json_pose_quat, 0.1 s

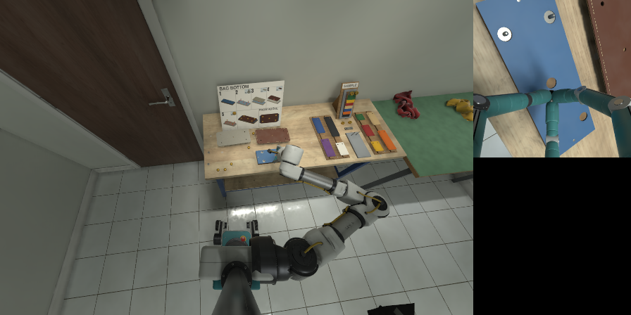R 566 -258 907, 44 -4 -90, 64 -69 35, 1, tips 0 -8 199, 5 3 199, -6 4 199. Base. Camera 124 -8 1780, 44 1 -90, 1 -100 0
{"arm": {"position": [0.566, -0.258, 0.907], "rotation": [0.109, 0.896, 0.381, 0.201], "gripper": 0.001, "thumb": [0.000, -0.008, 0.199], "index": [0.005, 0.003, 0.199], "middle": [-0.006, 0.004, 0.199]}, "base": [0.000, 0.000, 0.000]}

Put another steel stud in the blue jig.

{"arm": {"position": [0.585, -0.258, 0.888], "rotation": [0.059, 0.905, 0.384, 0.175], "gripper": 0.000, "thumb": [0.000, -0.003, 0.198], "index": [0.000, 0.000, 0.197], "middle": [0.000, 0.000, 0.197]}}
